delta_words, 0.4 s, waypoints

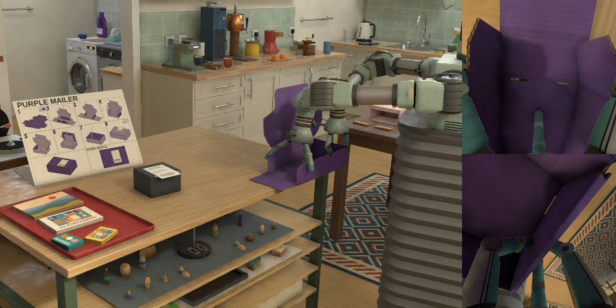R 426 663 2139, 1 100 0, 68 -1 73, 3, tips 0 -19 141, 3 1 145, -7 2 143. L 255 664 1977, -13 98 -17, -98 -11 14, 142, tips 0 107 128, 93 -54 130, -56 -33 148. Base. Camera 1587, 1 30 95, 100 -3 0

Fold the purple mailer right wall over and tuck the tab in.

R left 5 up 1 near 4 tipnear 1 tipleft 1 open 24t500511496i468482473m528486479 L left 1 down 17 near 6 tipnear 3 tipleft 1t500500500i506495493m504504502 B500500500
